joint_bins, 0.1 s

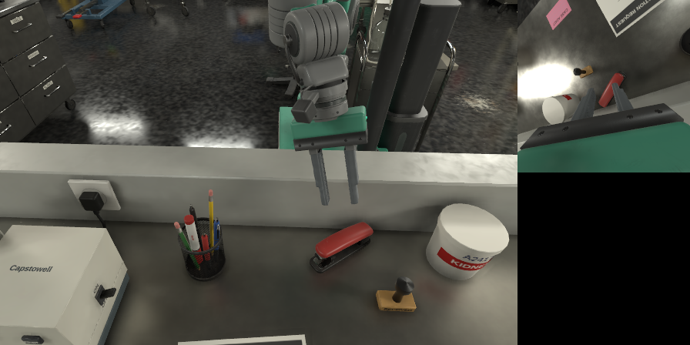R joints -71 -22 56 64 -43 62 -145, 85 489 180, -23 32 -92, 94 -18 -30, 37. Torso joints 487. Camera 201 877 576, 4 -74 -67, -100 -5 -1

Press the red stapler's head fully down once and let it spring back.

127 121 130 131 131 129 126 179 128
